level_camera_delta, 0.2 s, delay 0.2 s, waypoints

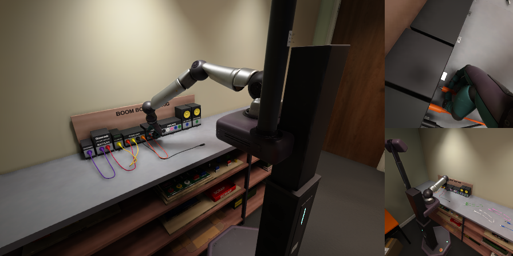R -286 485 1027, -54 84 0, 74 47 49, 0, tips 18 36 106, 19 56 108, 7 46 62, -10 43 56, -23 42 50. Base. Camera 515, -1 38 92, 100 3 0

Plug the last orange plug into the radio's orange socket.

R497499504500501500499t502514493i503487492m500500499r499500499l501500499 B500500500
